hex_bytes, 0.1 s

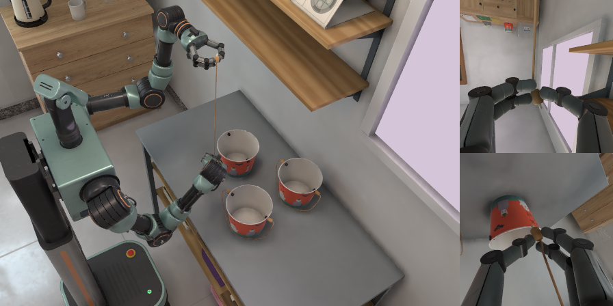R -5 1365 1076, 1 67 74, -91 -30 28, 3, tips 0 -10 145, 12 15 148, -12 6 145. L -5 877 1081, 66 18 -73, 74 0 67, 6, tips 0 13 130, 12 -8 130, -12 -13 131. Base. Camera 1576, 3 77 63, 100 -4 0

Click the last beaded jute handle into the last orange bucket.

800800800800800800FFF800800800800800800800800800800800800800800800FB0800800800800800800800800800800800800
